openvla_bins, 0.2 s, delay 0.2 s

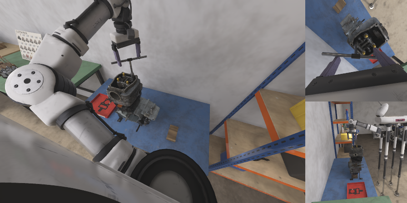R -115 -209 507, 0 64 77, -75 50 -42, 100. Base. Head 21 50. Camera 794, 0 -64 -77

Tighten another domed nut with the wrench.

128 128 128 128 108 104 233 128 128 128 128 128
